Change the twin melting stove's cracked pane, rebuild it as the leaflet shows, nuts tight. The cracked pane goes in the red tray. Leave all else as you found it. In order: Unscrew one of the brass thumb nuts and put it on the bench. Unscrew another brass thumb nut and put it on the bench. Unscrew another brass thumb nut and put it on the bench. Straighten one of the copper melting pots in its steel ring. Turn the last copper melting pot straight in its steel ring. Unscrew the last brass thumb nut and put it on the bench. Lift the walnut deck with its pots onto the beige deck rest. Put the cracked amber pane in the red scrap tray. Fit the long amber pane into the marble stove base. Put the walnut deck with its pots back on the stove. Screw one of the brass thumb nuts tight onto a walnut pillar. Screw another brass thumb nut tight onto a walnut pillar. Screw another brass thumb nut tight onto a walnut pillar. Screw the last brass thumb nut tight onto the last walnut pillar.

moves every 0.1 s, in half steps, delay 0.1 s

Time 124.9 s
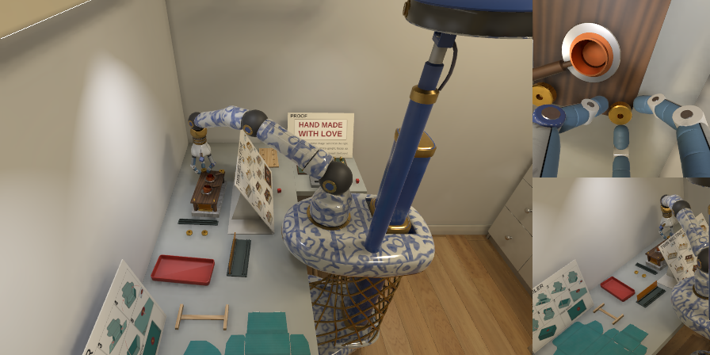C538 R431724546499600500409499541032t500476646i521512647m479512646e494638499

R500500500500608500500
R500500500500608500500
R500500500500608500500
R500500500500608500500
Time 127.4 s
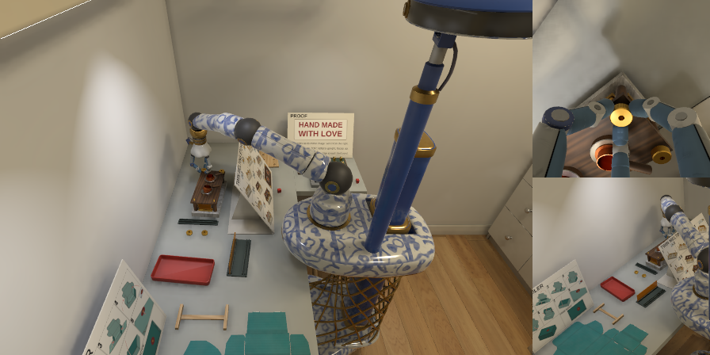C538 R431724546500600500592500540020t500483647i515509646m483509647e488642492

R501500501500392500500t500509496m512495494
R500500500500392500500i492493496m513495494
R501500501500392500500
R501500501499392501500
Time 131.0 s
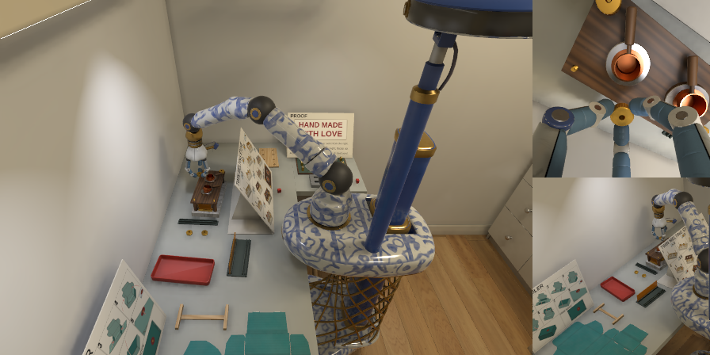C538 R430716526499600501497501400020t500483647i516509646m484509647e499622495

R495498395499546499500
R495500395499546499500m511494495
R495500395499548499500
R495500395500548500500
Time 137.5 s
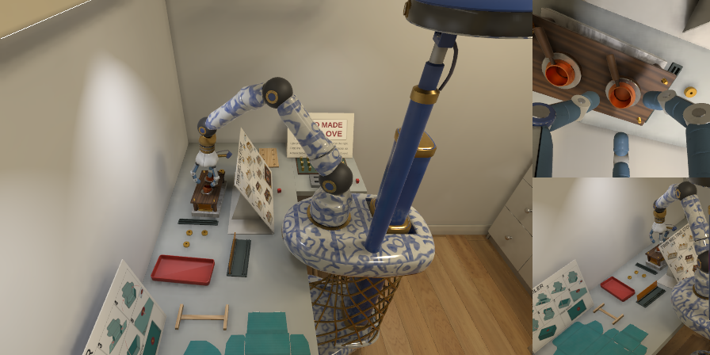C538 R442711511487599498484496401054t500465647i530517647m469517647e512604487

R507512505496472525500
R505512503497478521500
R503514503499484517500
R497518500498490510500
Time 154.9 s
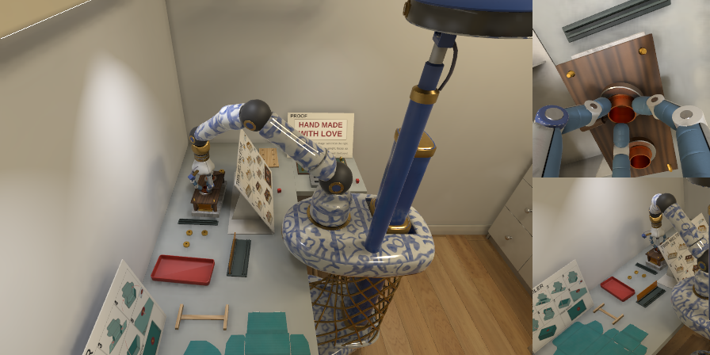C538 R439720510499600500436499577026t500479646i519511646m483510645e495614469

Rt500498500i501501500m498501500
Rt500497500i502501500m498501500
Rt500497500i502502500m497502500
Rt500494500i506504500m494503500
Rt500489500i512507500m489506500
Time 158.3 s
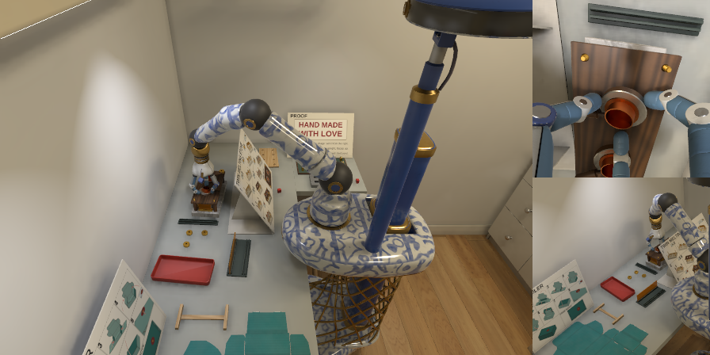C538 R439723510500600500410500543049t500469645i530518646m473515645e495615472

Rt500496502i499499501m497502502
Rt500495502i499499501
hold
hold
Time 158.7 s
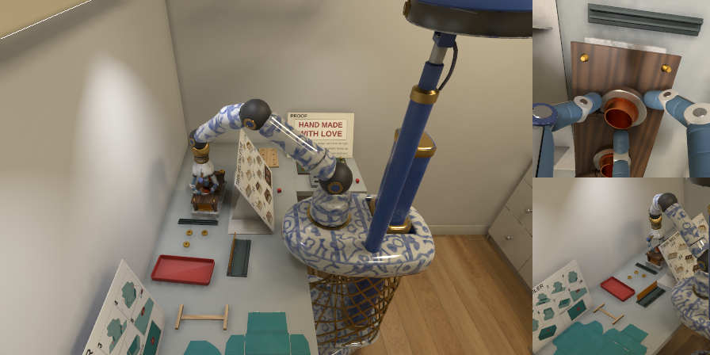C538 R439723510500600500410500543051t500467647i531518647m472516647e495615472

Ri496498499
hold
Ri495498499
Ri495497499
Rt500495500i499500499m495503500
Rt500493500i502502499m493504500
Ri503502499
Ri503502499
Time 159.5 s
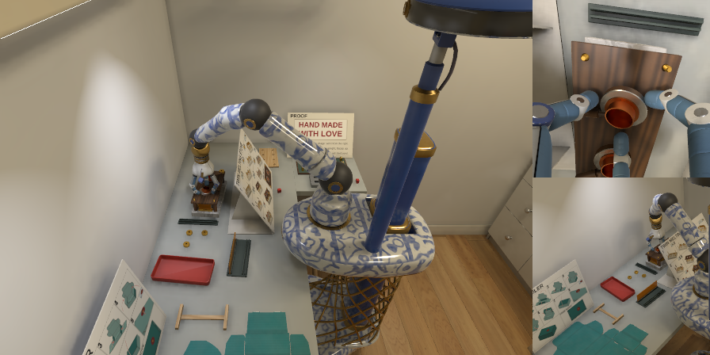C538 R439723510500600500410500543058t500463647i532519647m468518647e495615472

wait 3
Ri500500501
hold
hold
R500500500497498505500
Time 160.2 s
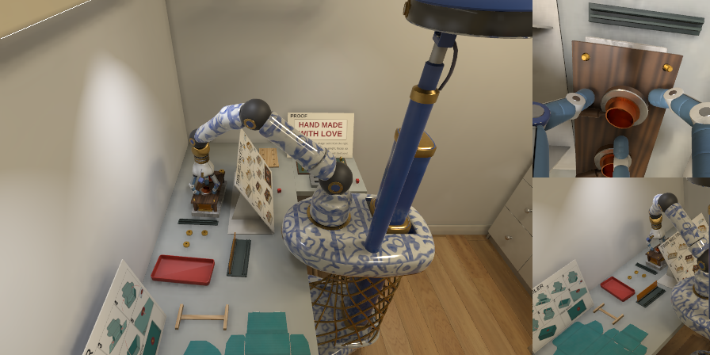C538 R439723510500600500410500543066t500459647i535521647m464520647e495615472

R500502500492496512500
R503502500491496514500
R503500500488496513500
R501500499488494513500
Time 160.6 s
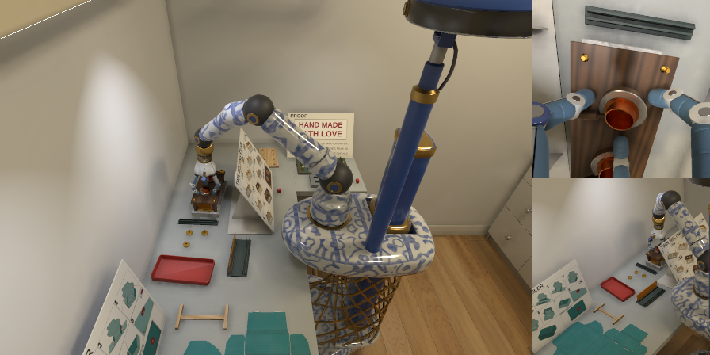C538 R439723510492600494409495541065t500459647i535520647m464520647e497613475

R500502500489494515500
R500502500491496514500
R500502500491496511500
hold
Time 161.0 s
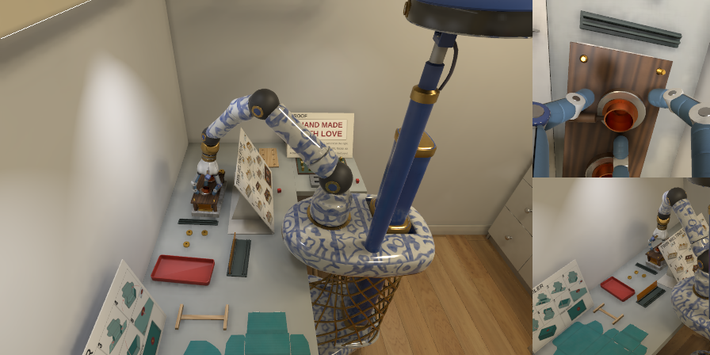C538 R439723510483598487408489538065t500459647i535520647m464520647e501611481

hold
hold
Rt500506500i495497500m505498500
Rt500511500i490494500m510495500
Rt500502499i497498499m503499500
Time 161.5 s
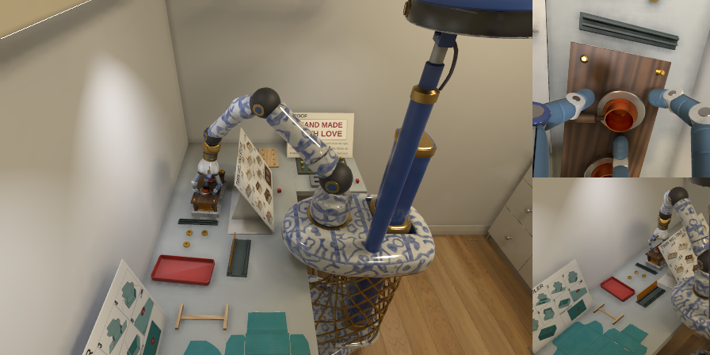C538 R439723510481597485408488537064t500460647i534520647m464520646e502611483

Rt500506498i491495497m509495498
Rt500509497i489493496m511494497
Rt500513497i486492495m514492496
hold
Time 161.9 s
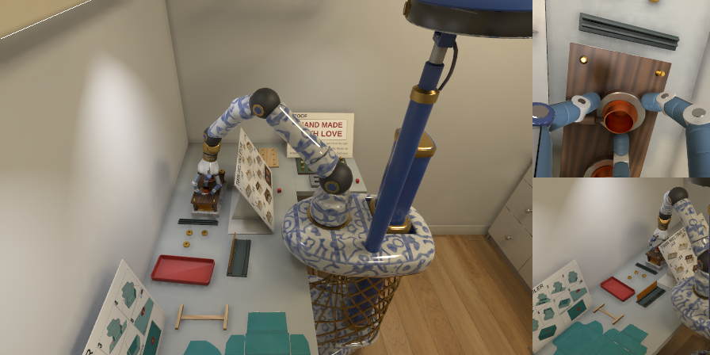C538 R439724510481597485408488537049t500467646i527516646m472516646e502611483

hold
Rt500510497
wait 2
R500498500501500499500
R500494500503500497500
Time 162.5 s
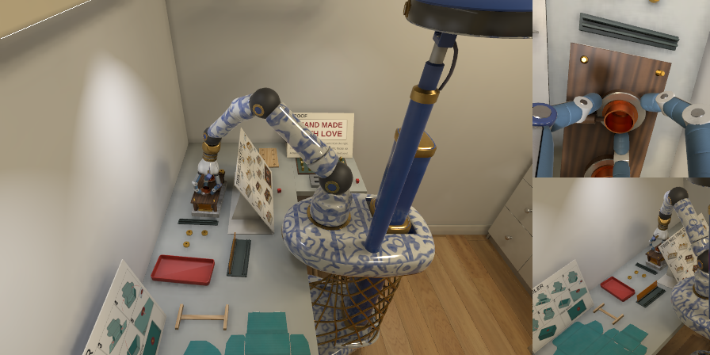C538 R439723510481597485408488537047t500468646i527516646m473516646e502611483

R499494499503500495500t500507498i489494497m507496498
R499494499503500495500i490495497m507497497
Rt500504499i490494497m508496497
R500498500501500499500t500505498i489494496m510496496
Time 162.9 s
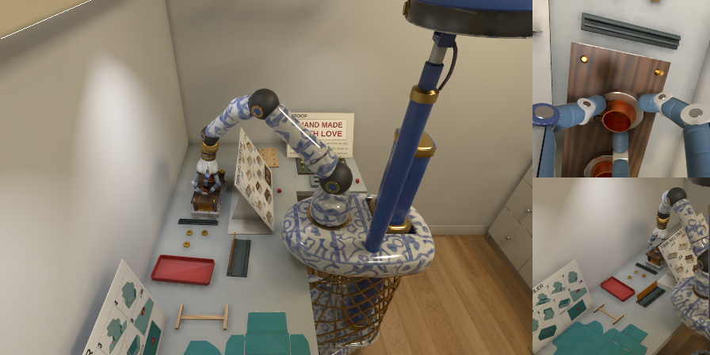C538 R439722510485598487408490537041t500473645i525514645m475514646e501611481

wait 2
Ri490495496m509496496
Rt500501500i494497498m506498498
Rt500495501i502502500m498502500
Rt500490502i507505501m493505501
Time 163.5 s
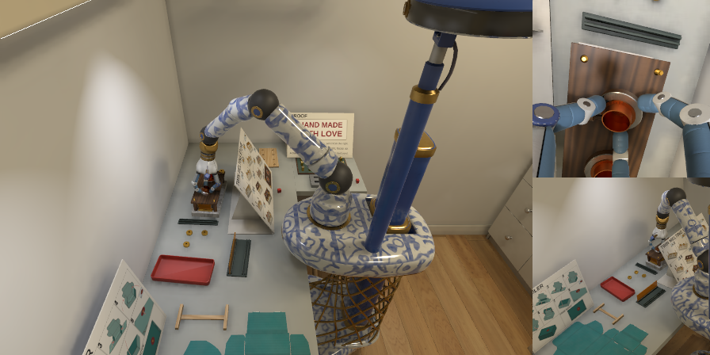C538 R439722510485598488408491537040t500473645i525514645m475514645e501611480

Rt500490501i508505501m492506501
Rt500493501i507504501
Ri503502501m497502501
hold
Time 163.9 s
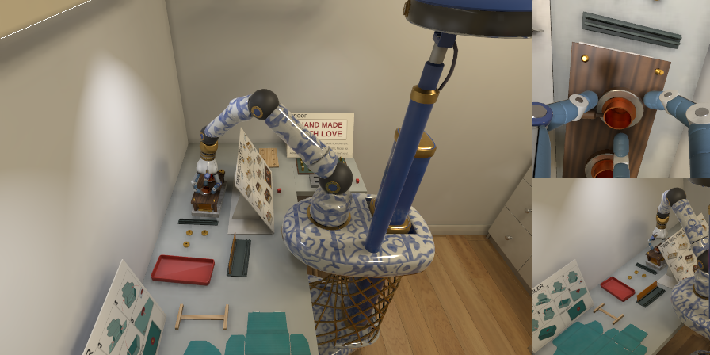C538 R439722510485598488408491537058t500463646i532518646m468519646e501611480

hold
hold
R500494500503500495500
R499490499509500489500
R499488499514500485500
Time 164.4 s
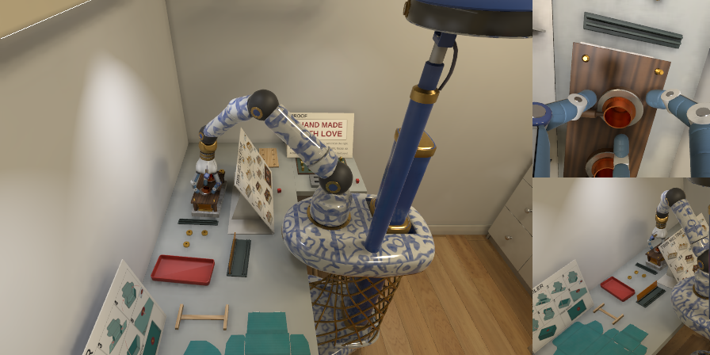C538 R439721510488599490407492537060t500462647i533519647m467519647e501611479

R499486499514500485500
R499488499512500487500
R499490499509500489500
hold
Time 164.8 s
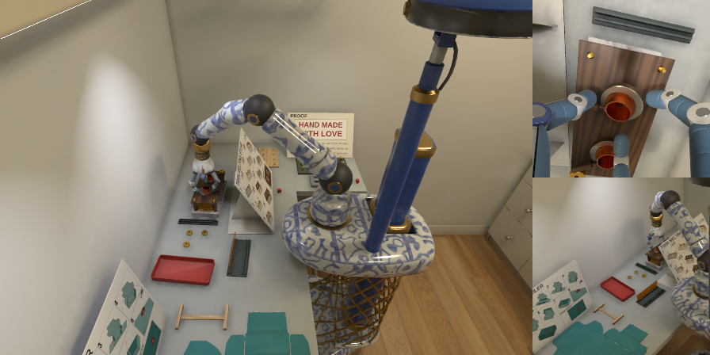C538 R439719509498600499407499536060t500462647i533519647m467519647e498612473

hold
hold
Rt500506500i495497500m506497500
Rt500511500i490494500m510494500
Rt500505499i494496498m507496498
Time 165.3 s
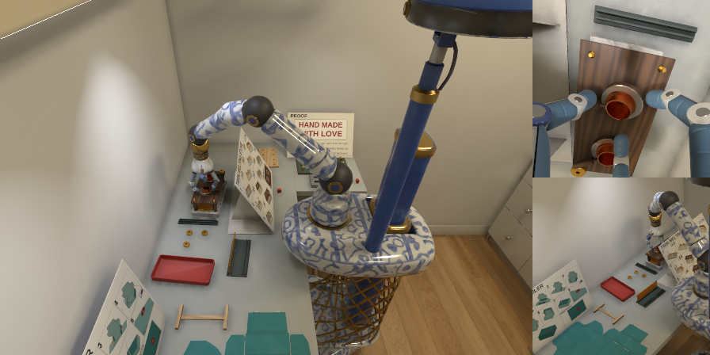C538 R439718510499600500407500536059t500463647i532519647m468519647e497613472

Rt500516495i480488492m520488492
Rt500503500i497498500m503498500
Rt500508498i490495497m510494497
Rt500516493i481489490m519489490
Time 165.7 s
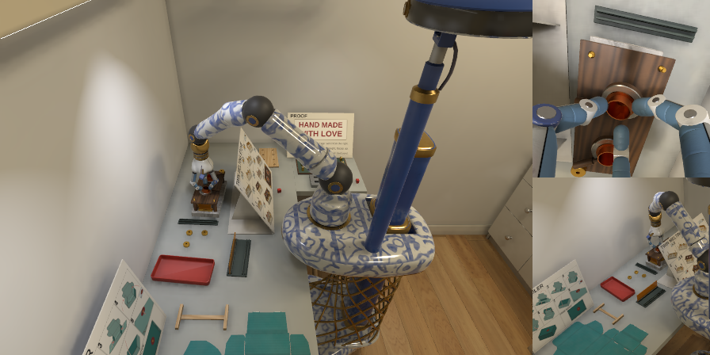C538 R439718510499600500407500536025t500477644i517510643m483510643e497613472

Rt500498501i504503502m495503502
hold
Ri515509507
Rt500495502
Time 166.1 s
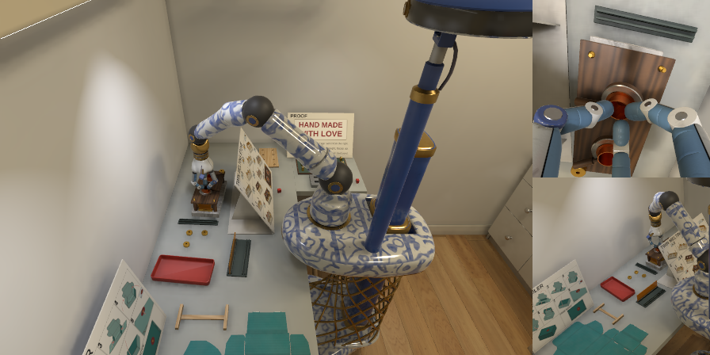C538 R439718510499600500407500536022t500479644i515509644m484509644e497613472

hold
hold
R500502500
R500506500
R500508500
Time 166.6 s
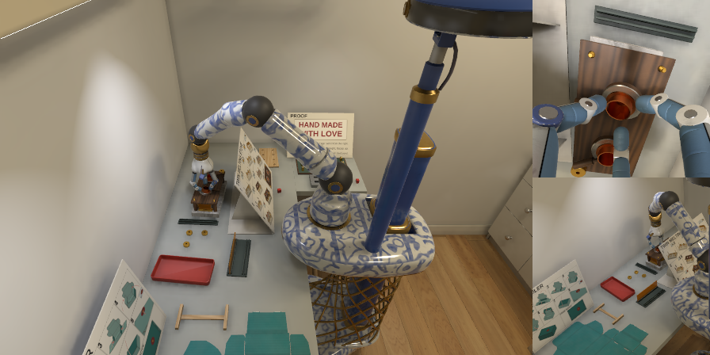C538 R439718510499600500407500536037t500473646i522513646m477513646e497613472

R501506501
R500506503
R499508501
R500508500
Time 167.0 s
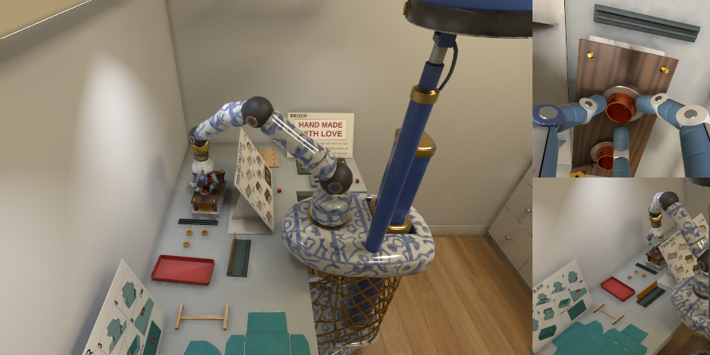C538 R439720510499600500407500536037t500473646i522513646m477513646e496613472

R500506500
hold
Ri501500501
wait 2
R501502501
R503502503
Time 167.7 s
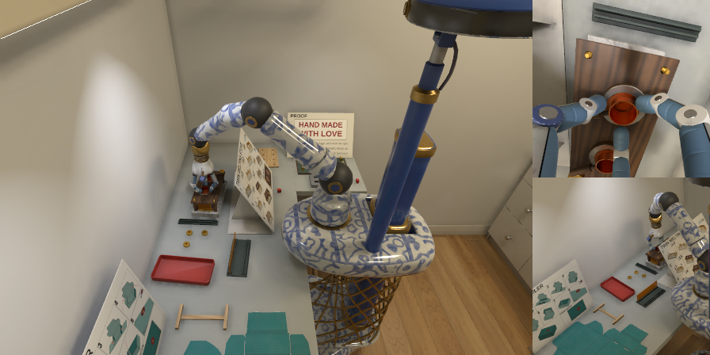C538 R439721510499600500407499536037t500473647i523513646m477513646e496614472

R504502504
R504502504
R504502504
R504502504
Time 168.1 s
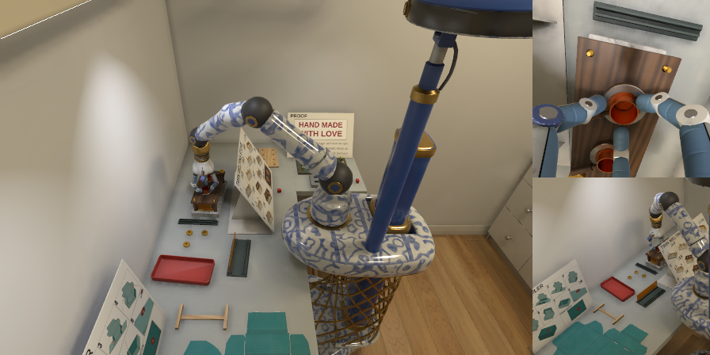C538 R439721510499600500407499536037t500473646i524513647m477513646e496614473

R505502506
Ri499501500
R505504503
hold
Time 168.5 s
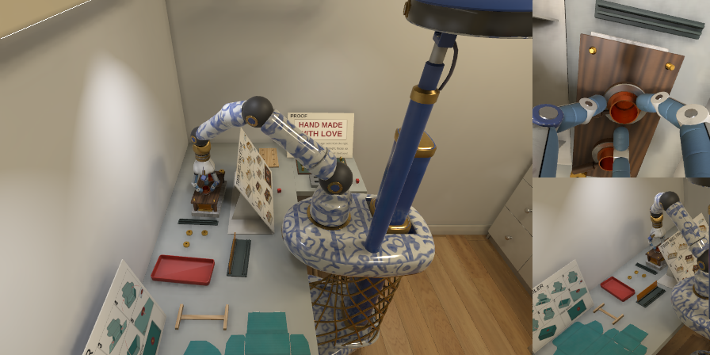C538 R440721511499600500407499536038t500473646i524513647m477513646e497614473

R503504503i498500500
hold
hold
hold
R504502504i497500500
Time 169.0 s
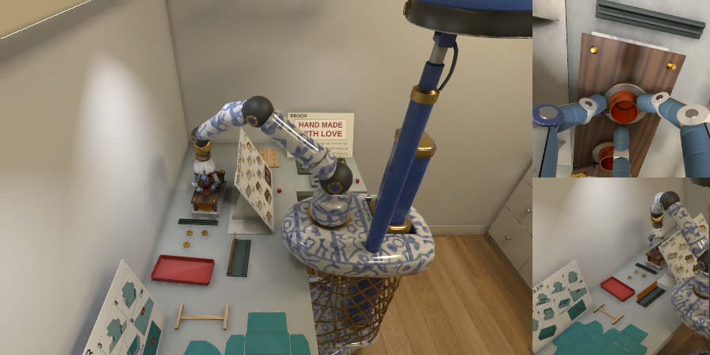C538 R440721511499600500407499536038t500473646i524513646m477513646e497613473

hold
R505502503i498501501
hold
hold
